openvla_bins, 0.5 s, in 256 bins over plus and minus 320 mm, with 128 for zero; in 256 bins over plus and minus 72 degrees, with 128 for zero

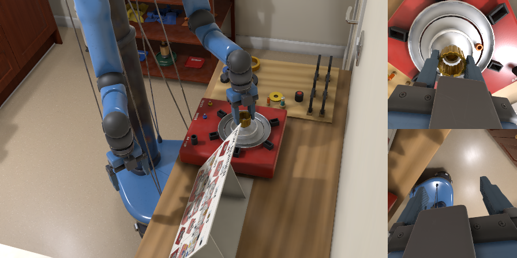R -195 151 1434, 9 73 68, -83 43 -35, 94. L 173 -39 1594, 13 78 61, -93 32 -21, 47. Base. Camera 1259, -8 -70 -71

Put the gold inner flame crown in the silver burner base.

128 128 128 128 128 128 255 129 135 135 128 128 128 99 128 128 128
